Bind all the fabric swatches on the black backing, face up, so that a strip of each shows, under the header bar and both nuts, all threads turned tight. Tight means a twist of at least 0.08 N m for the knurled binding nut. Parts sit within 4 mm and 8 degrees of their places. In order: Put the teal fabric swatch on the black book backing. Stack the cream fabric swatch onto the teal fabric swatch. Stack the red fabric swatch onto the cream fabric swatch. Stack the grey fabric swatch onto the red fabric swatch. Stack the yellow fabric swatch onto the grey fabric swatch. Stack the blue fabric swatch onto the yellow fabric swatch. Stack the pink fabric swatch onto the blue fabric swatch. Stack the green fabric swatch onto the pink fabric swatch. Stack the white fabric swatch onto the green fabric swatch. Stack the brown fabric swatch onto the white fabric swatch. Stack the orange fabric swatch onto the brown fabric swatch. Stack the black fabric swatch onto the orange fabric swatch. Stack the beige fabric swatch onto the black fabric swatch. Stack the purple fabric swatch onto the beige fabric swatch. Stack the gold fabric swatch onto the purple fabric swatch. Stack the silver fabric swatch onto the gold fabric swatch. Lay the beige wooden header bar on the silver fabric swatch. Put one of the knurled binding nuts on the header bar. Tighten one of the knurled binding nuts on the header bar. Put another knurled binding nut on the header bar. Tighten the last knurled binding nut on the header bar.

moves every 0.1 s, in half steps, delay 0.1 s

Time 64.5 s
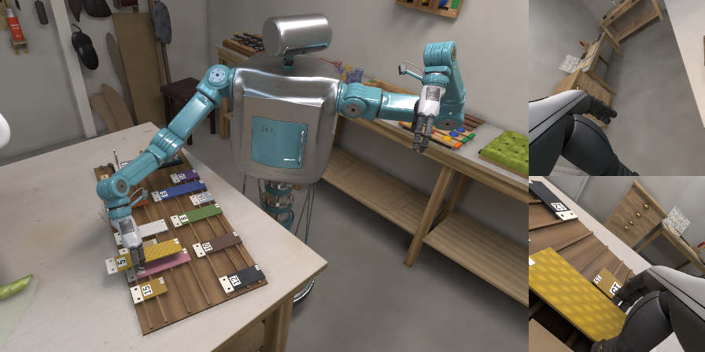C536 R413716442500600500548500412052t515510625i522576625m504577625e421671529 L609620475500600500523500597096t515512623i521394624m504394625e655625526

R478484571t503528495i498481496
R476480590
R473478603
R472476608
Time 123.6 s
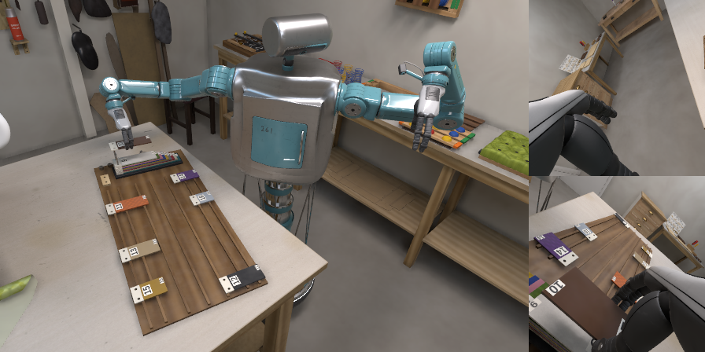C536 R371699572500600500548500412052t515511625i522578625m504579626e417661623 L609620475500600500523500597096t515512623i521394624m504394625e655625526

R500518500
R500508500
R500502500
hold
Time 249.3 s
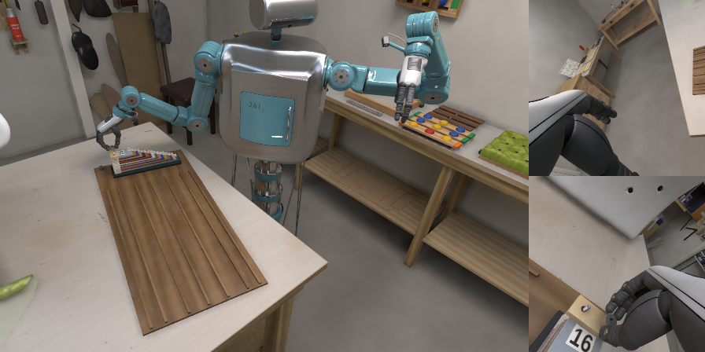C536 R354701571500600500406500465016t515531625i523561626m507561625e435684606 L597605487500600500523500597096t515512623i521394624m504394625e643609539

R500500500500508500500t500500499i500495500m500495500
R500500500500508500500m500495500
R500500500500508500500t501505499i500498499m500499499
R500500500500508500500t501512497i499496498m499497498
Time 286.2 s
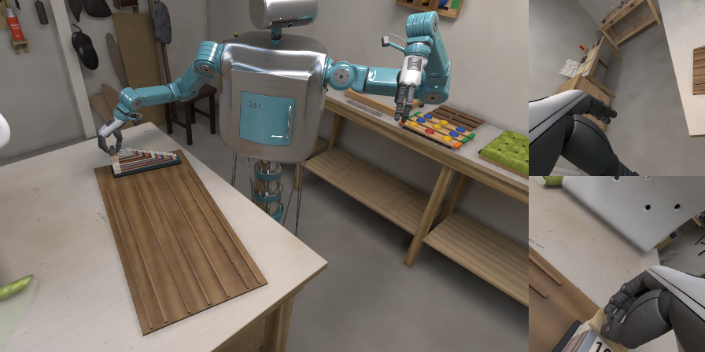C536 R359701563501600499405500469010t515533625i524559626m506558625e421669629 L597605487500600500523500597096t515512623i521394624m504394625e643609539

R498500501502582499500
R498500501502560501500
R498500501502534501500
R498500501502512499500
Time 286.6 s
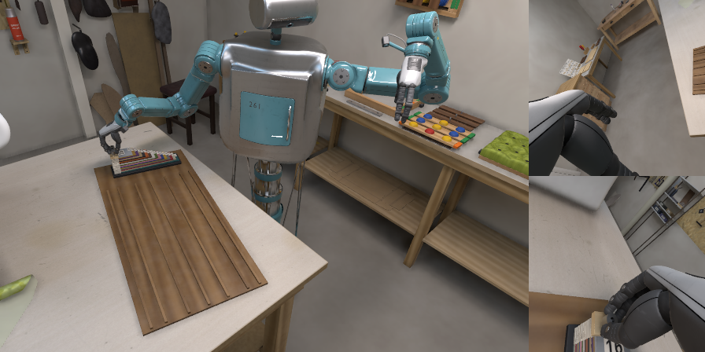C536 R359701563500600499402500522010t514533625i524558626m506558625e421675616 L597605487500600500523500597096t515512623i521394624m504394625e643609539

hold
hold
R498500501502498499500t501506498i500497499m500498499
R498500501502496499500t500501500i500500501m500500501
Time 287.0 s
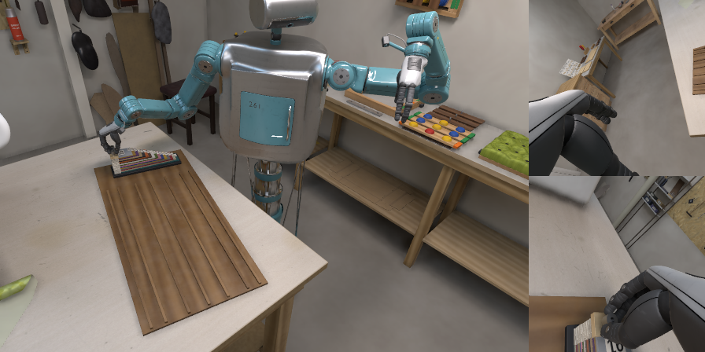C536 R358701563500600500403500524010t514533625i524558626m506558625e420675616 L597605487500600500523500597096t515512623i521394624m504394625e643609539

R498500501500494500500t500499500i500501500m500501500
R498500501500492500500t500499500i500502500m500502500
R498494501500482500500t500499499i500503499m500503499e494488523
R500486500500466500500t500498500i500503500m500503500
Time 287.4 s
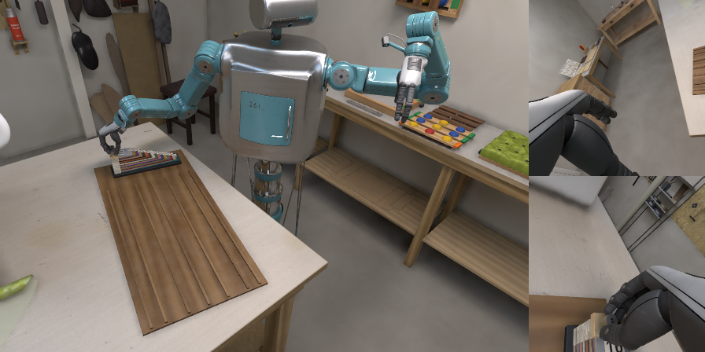C536 R358700563500600500401500513016t514530625i524561625m506561625e420674618 L597606486500600501523499597096t515512623i521394624m504394625e643609539

R501490502500444500500t501494500i500507500m500506500
R501496502500426500500t501495500
R500500500500412500500t501498500m500504500
R500500500499404498500
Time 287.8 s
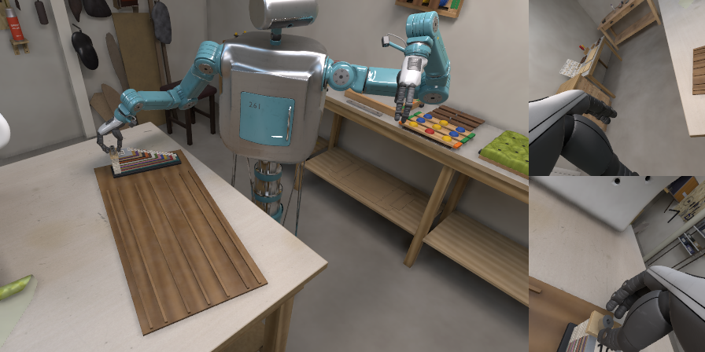C536 R358699563500600500406500466026t515525625i524567626m507566625e420666631 L597605487500600500523500597096t515512623i521394624m504394625e643609539

R500500500499402498500
R500500500498402501500
R500500500498402501500
R498500501500402500500e451448502
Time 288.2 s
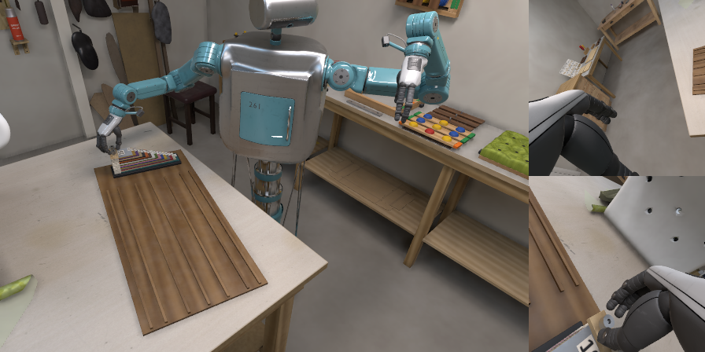C536 R358699563500600500451500413026t515526625i524567626m507567625e413651640 L597605487500600500523500597096t515512623i521394624m504394625e643609539

R498500501500400500500
R502500499499400498500
R501500498498400499500
R501500498498400501500
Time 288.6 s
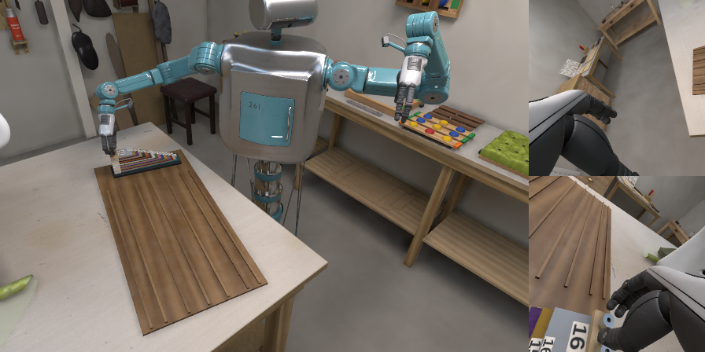C536 R359699563500600500521500402026t518525625i524567626m507567625e401646633 L597605487500600500523500597096t515512623i521394624m504394625e643609539

R499500498500400500500t497501499
R498500499500400500500t495501499
R498500501500406500500
R501500502500416500500t499500500
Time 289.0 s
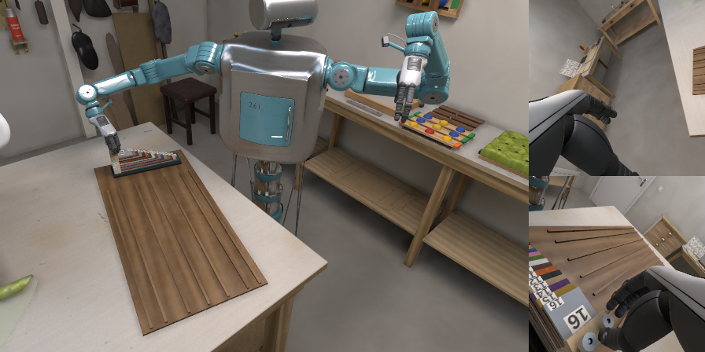C536 R358699563500600500584500446025t514527624i524567626m507567625e389639619 L597605487500600500523500597096t515512623i521394624m504394625e643609539

R502506499501434502500t501500500
R500514500501454502500e476476459
R501512502500476500500
hold
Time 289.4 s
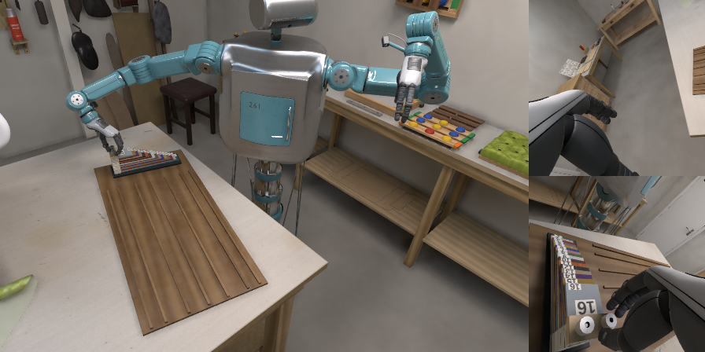C536 R358701563500600500596500472025t515527624i524567626m507567625e384634610 L597605486500600500523500597096t515512623i521394624m504394625e643609539

hold
hold
R499500498500502500500t500502500i500496500m500497500
R498500499500506500500t500504500i500494500m500495500
R500500500500508500500i500494499m500495500
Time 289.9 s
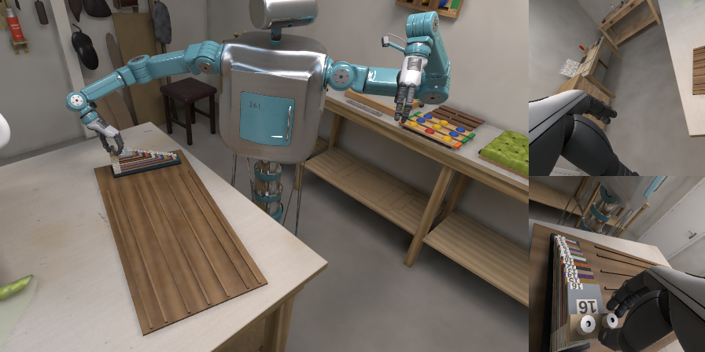C536 R358701563500600500596500471022t515528624i524565626m507566625e384635610 L597605487500600500523500597096t515512623i521394624m504394625e643609539

R500500500500508500500t500504500i500493499m500495500
R500500500500506500500t500503500i500494500m500495500
R500500500500506500500t500503500i499500500m500495500
R500500500500508500500t500499500m500495500
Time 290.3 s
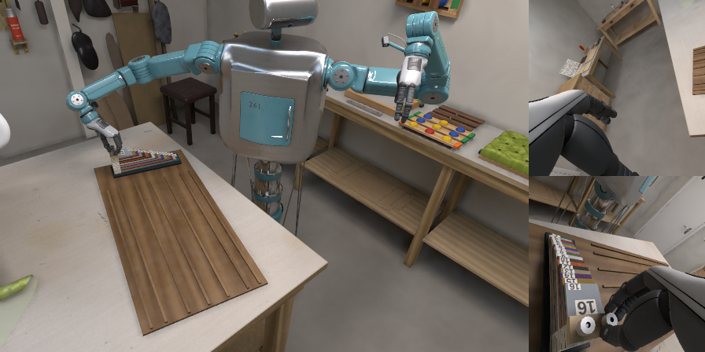C536 R359701563500600499594500467013t515531624i525559626m507560626e385635611 L597605487500600500523500597096t515512623i521394624m504394625e643609539

R500502500500512500500t500503499i499497499m500499499
R500502500500526500500t501508498i499494499m500498498
R500502500500548500500
R500502500500578500500m499497499
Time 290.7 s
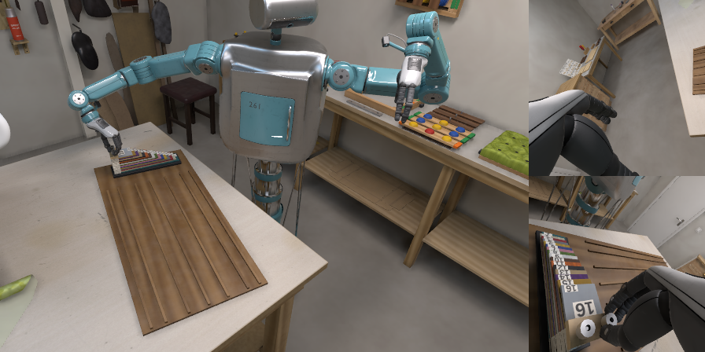C536 R359701562500600500588500453012t515532624i524559626m507559625e388638616 L597605486500600500523500597096t515512623i521394624m504394625e643609539

R498502501500600500500
R498500501500610500500t502509498i499495499m500496499e565532581
R498502501500614500500t502510497i499494498m500496498
R500502500500614500500
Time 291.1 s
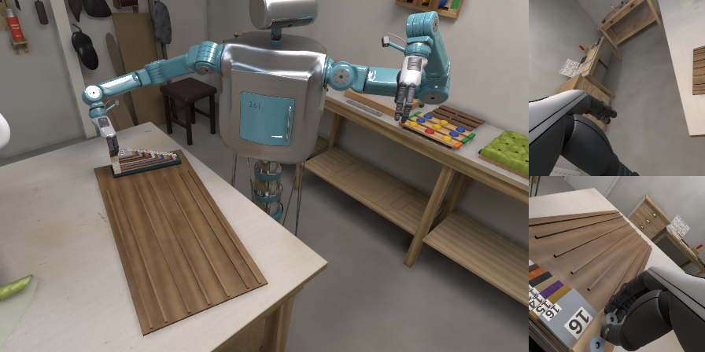C536 R358701563500600500535500406011t515532624i524559626m506559625e400645633 L597605487500600500523500597096t515512623i521394624m504394625e643609539

R500500500500612500500e574538550
R500500500498610501500e579568521
R500502500498610501500e574578498
R499502498500610500500
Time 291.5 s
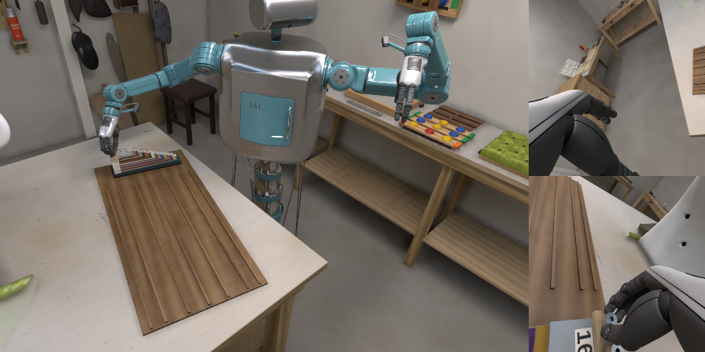C536 R358701563500600500456500410011t514532624i524559626m506558625e416656639 L597605487500600500523500597096t515512623i521394624m504394625e643609539

R499502498500612500500
R498500501500614500500
R498500501500612500500
R498500499501592502500
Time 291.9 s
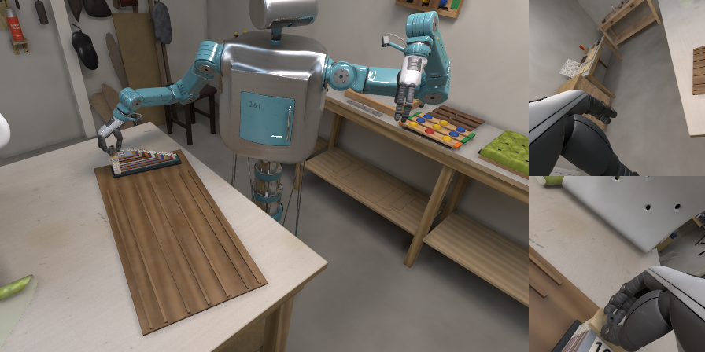C536 R358701563501600499404500471011t514532624i524558626m506558625e422671627 L597605487500600500523500597096t515512623i521394624m504394625e643609539

R499500498502568501500
R500500500502538499500
R498500499502514499500
hold
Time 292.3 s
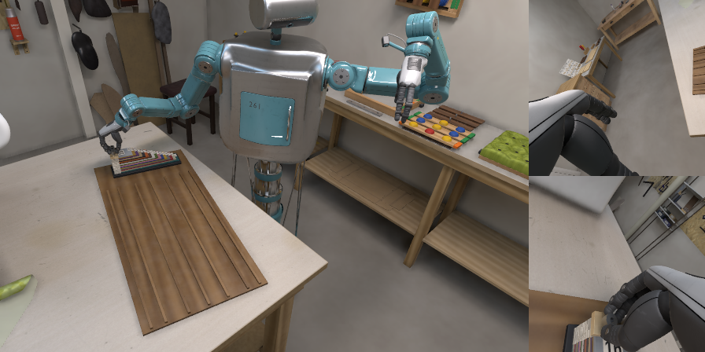C536 R358701563500600499401500512011t514532624i524558625m506558625e422675618 L597605487500600500523500597096t515512623i521394624m504394625e643609539

Rt503509498i499496499m500497499
Rt503508498
Rt501503499i500499499m500499499
R500500500500496500500t500499500i500501500m500501500
R500500500499494498500
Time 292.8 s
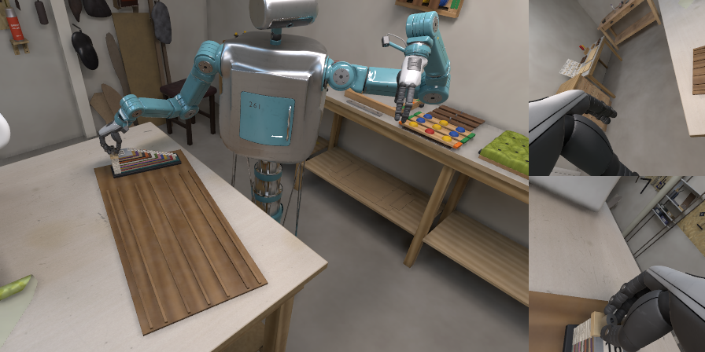C536 R358701563500600500401500512013t514530624i524558625m506559625e422675618 L597605487500600500523500597096t515512623i521394624m504394625e643609539

R500500500499494498500t500499500i500502500m500502500
R500494500500484500500t500498500i500503500m500503500
R500486500500468500500t501495500i500506500m500506500
R500490500500442500500i500507500m500506500
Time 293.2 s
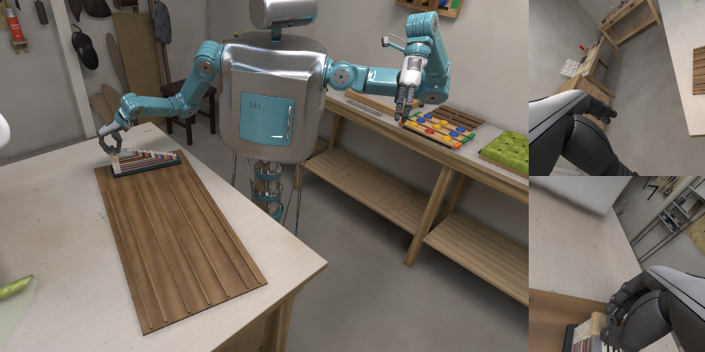C536 R358699563500600500400500499019t514528624i524562626m506562625e422674621 L597605486500600500523500597096t515512623i521394624m504394625e643609539

R500496500500420500500t501499500
R500500500500404500500t501501500
R500500500500396500500
R501500502500392500500
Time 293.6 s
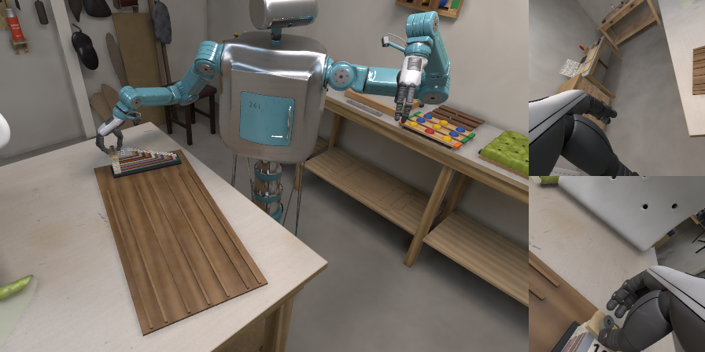C536 R358699562500600501422501438025t515526624i524567625m506567625e419662635 L597605487500600500523500597096t515512623i521394624m504394625e643609539

R501500502498390501500e452428530
R498500501498390499500
R498500499498392499500
R499500498500390500500
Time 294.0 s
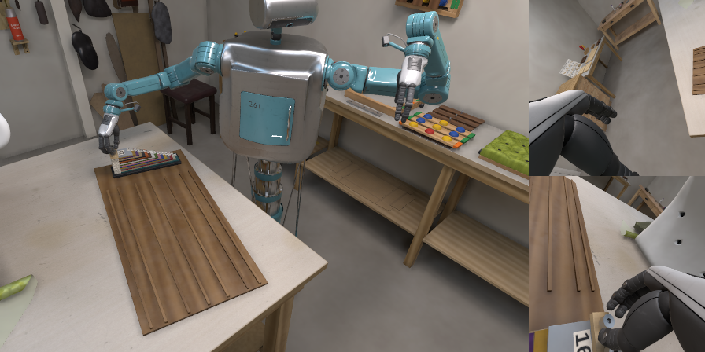C536 R358699563500600500500500400025t515527624i524567625m506567625e408649637 L597605487500600500523500597096t515512623i521394624m504394625e643609539

R501498498498390501500
R500498500498390501500
R500500500500390500500
R500500500500396500500
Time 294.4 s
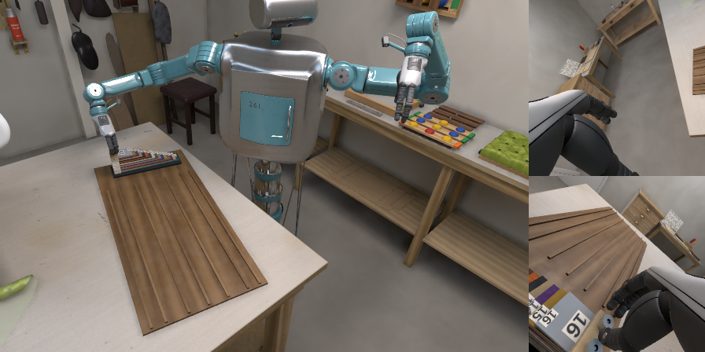C536 R359699562500600500565500424024t515527624i524567625m506567625e393643623 L597605487500600500523500597096t515512623i521394624m504394625e643609539

R500500500500406500500
R500506500500428500500
R500512500500450500500
R499512502501474502500
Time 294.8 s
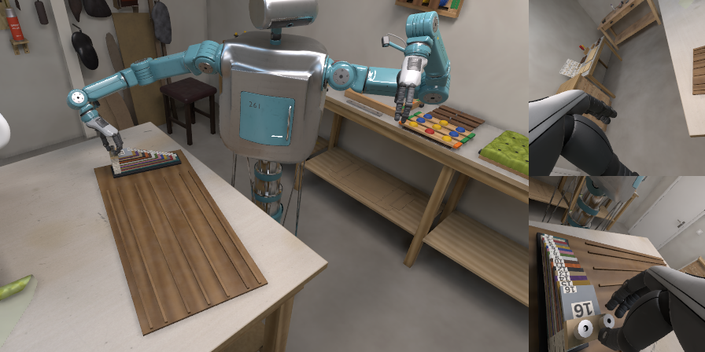C536 R359700562501600500595499469025t515527624i524567625m506567625e385637610 L597605486500600500523500597096t515512623i521394624m504394625e643609539

hold
hold
R502500499500500500500
Rt500502500i500497500m500499500
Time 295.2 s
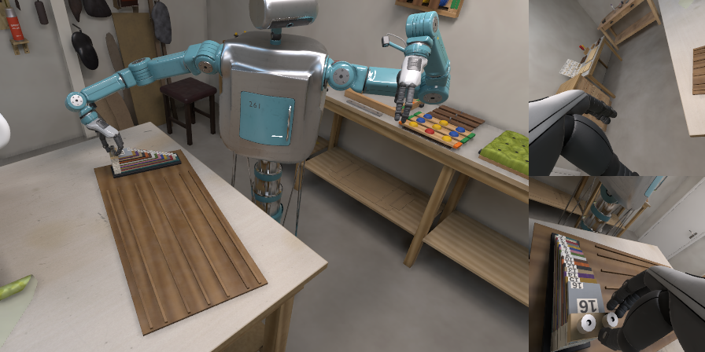C536 R358701563500600500596500472025t515527624i524567625m506567625e385637610 L597605487500600500523500597096t515512623i521394624m504394625e643609539

R500500500500502500500t500505500i500495500m500496500
R500500500500506500500i500495500
R500500500500508500500t500504500i500494500m500496500
R499500498500508500500t500504500i500494500m500496500
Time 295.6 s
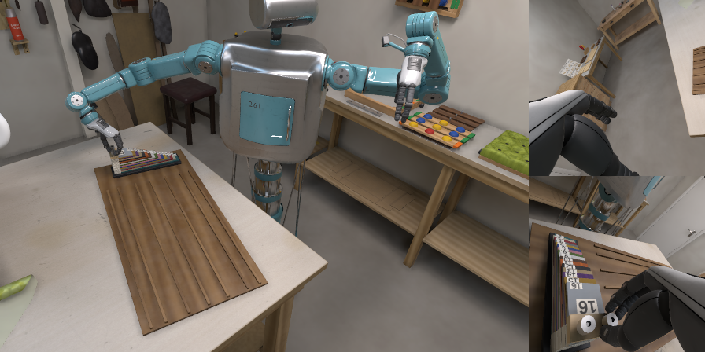C536 R358701563500600500595500468014t515532624i524560626m506562625e385637611 L597605487500600500523500597096t515512623i521394624m504394625e643609539

R500500500500506500500t500504500i500494500m500496500
R502500499500506500500t500499500i500499499m500496500
R500500500500508500500t500501500i499498499m501500500
R500500500500510500500t501508498i499495499m500498499
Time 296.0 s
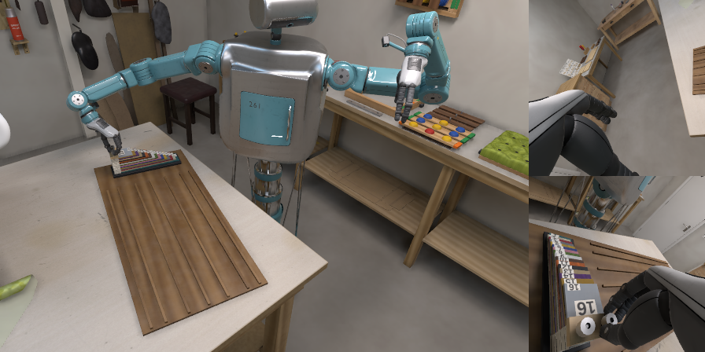C536 R359701563500600500593500463013t515531625i524559626m507560625e386638612 L597605487500600500523500597096t515512623i521394624m504394625e643609539

R500500500500524500500t501515496i498492498m500496498
R500502500500544500500t501516495i498491497m499494497
R501502498500572500500t502516495e535524559
R499500498500596500500t503517494i498491497m499493497
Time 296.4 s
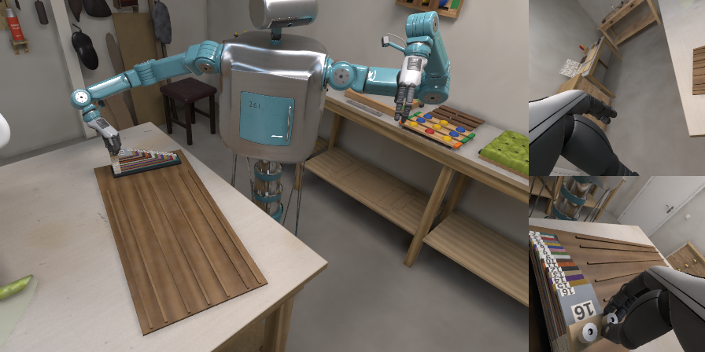C536 R359701563500600501571501430009t514533624i524557626m506558624e390641619 L597605487500600500523500597096t515512623i521394624m504394625e643609539

R499500498500608500500t503518494i498491497
R499500498498608501500
R499500498498582501500i498490497
R499500498498550499500e532506531
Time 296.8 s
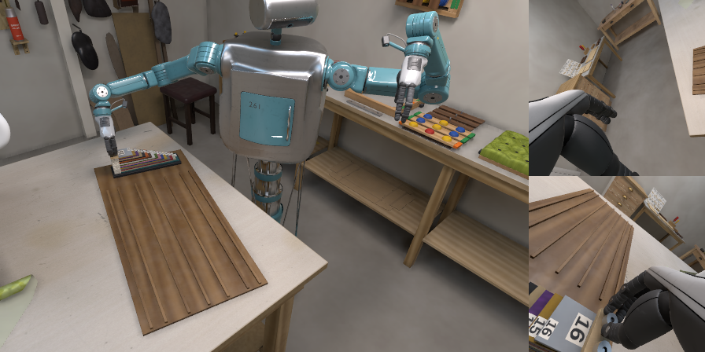C536 R359701563500600500517500401009t514534624i524557626m506558624e403648634 L597605487500600500523500597096t515512623i521394624m504394625e643609539

R499500498498524499500
R499500498500508500500
hold
hold
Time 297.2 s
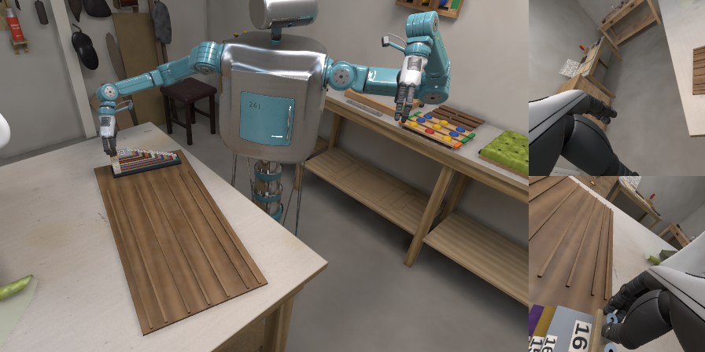C536 R359701563500600500506500400008t514534624i525557626m506558624e405648636 L597605487500600500523500597096t515512623i521394624m504394625e643609539

hold
R498500499500504500500t505518494
R497500497500512500500
R497500497500526500500
R499500498500538500500
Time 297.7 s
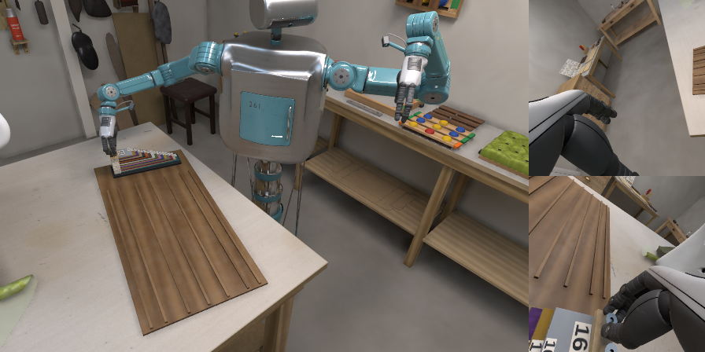C536 R358701563500600500496500400008t515533624i525557626m506557624e406648637 L597605487500600500523500597096t515512623i521394624m504394625e643609539

R499500498500540500500
R499500498500534500500
R498500499500520500500
R498500499500508500500
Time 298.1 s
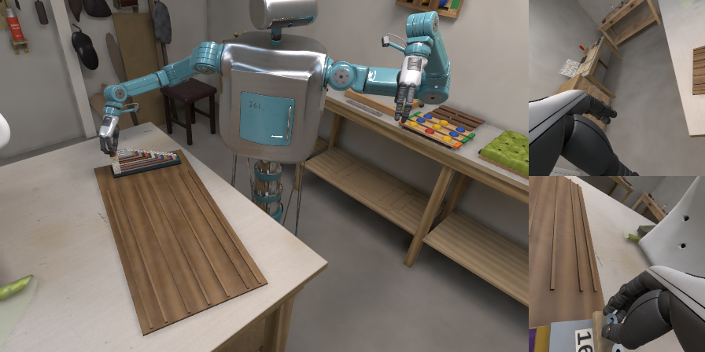C536 R358701563500600499473499404008t513534624i525556626m506558624e410649639 L597605487500600500523500597096t515512623i521394624m504394625e643609539

hold
hold
R498500499500506500500
R497500497502514499500t507518494i497490496m500495498
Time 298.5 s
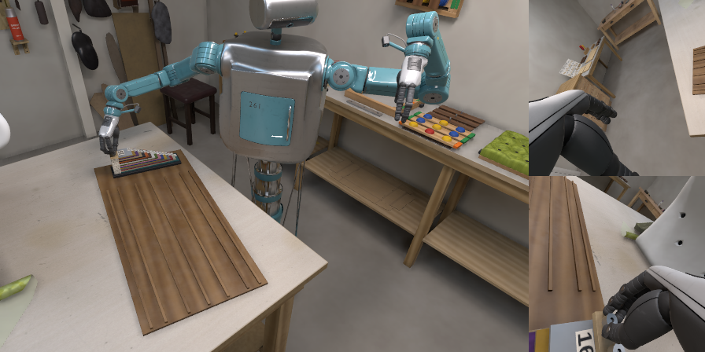C536 R359701563500600499469499405008t513534624i525556626m506558624e411650640 L597605487500600500523500597096t515512623i521394624m504394625e643609539

R497500497502526499500
R496500499500538500500
R498500501500540500500
R498500501500536500500
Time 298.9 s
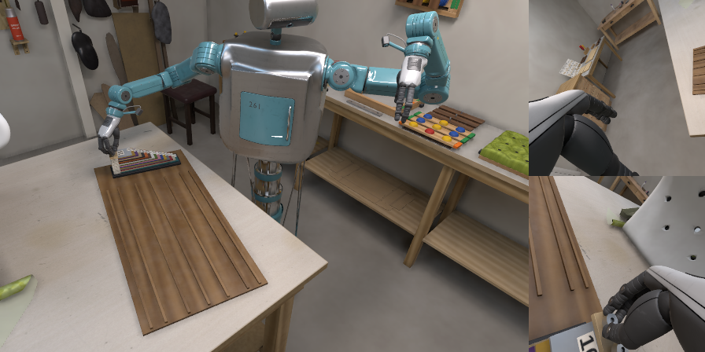C536 R358701562500600499449499414008t512534624i524556626m506559625e414652640 L597605487500600500523500597096t515512623i521394624m504394625e643609539

R498500501500522500500t509518494
R498500501
hold
hold
R496500501502506499500t510518494m500493497
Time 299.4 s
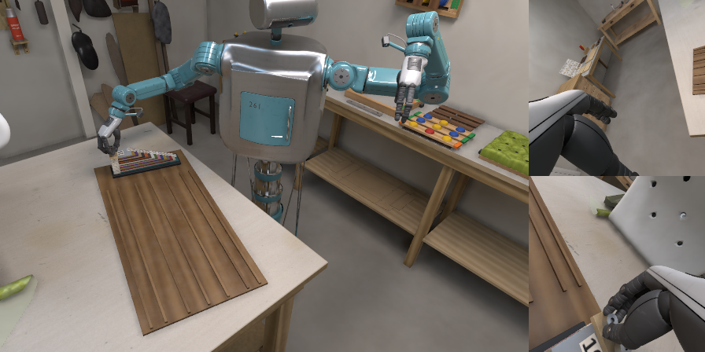C536 R358701562500600499441499419008t512534624i524556626m506559625e415654640 L597605487500600500523500597096t515512623i521394624m504394625e643609539

R496500499502514499500
R496500499502528499500
R498500501500540500500t511519493
R501500502500542500500
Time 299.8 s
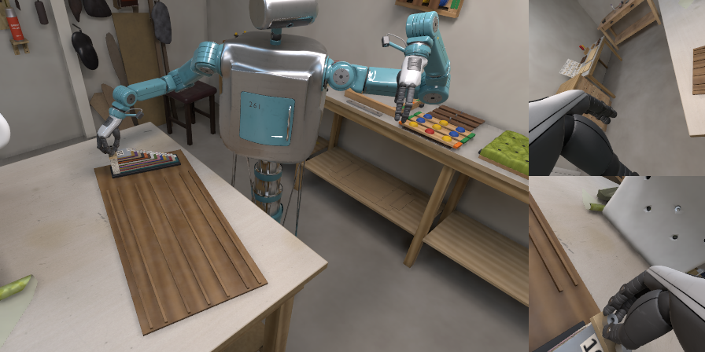C536 R358701562500600499427500432008t516534624i524555625m506560625e417657638 L597605487500600500523500597096t515512623i521394624m504394625e643609539

R501502502502536499500
R501502502502520499500t500512496i498494497m500491496
R501502502t496508497i499494497m500489495
hold
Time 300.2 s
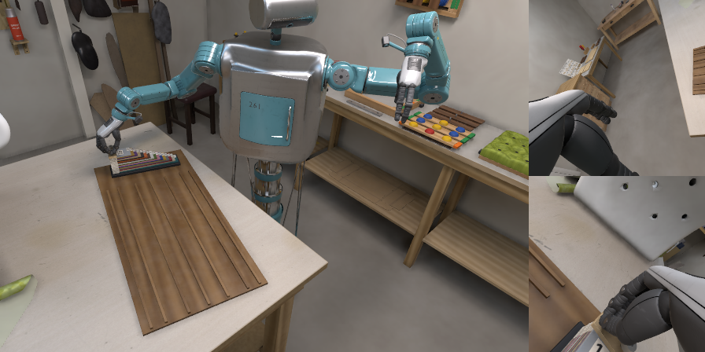C536 R357701562500600500417499444000t523540622i523552624m507560625e418661636 L597605486500600500523500597096t515512623i521394624m504394625e643609539

Rt495508497i499495498m499490496
Rt496506498i499497499m499493497
Rt499502499i500499499m500498499
R501502504500496500500t501500500i500501500m501500500
R501502504500494500500t500499500i500501500m501501500
R501502504501492498500t499498500i500502500m500502500
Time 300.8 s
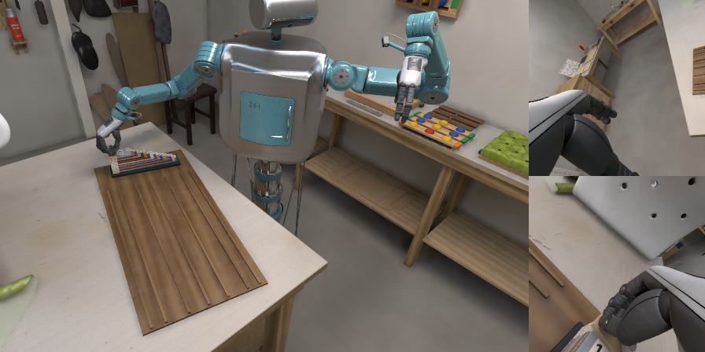C536 R358701562499600499418499443003t524539623i524553624m507561625e418661636 L597605486500600500523500597096t515512623i521394624m504394625e643609539

R501494504501482498500t499497500i500502500m500502500
R499488504502466499500t498493500i500508500m500505499
R501490502500440500500t494489501i501512500m500506499
R501498502500420500500t494491502i500513501m499504500
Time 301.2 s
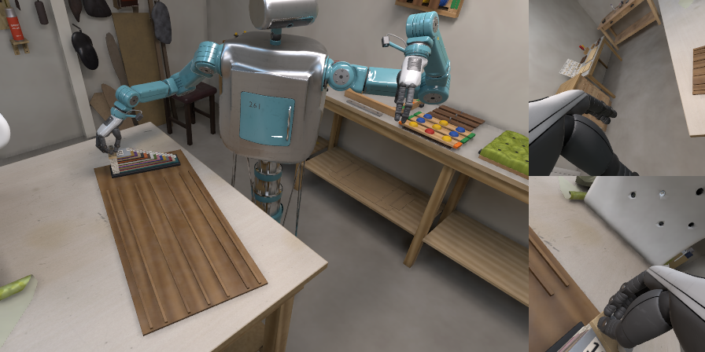C536 R358699562500600500429500429013t522534623i524559624m507565625e415654640 L597605487500600500523500597096t515512623i521394624m504394625e643609539

R500500500500408500500t495495502i500506501m499501501
R500500500500402500500t497498501
R499498498500396500500m500499500
R499498498499394498500
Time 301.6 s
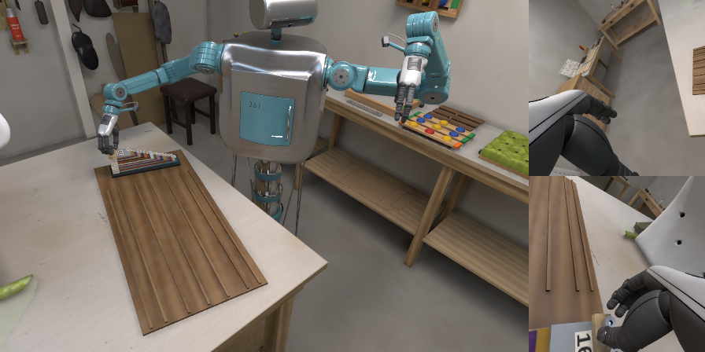C536 R358699563500600501489501401026t516527625i524568625m506568626e404645637 L597605487500600500523500597096t515512623i521394624m504394625e643609539

R501498498498400499500
R502500499498408501500t499500500
R500508500500428500500
R500512500500450500500
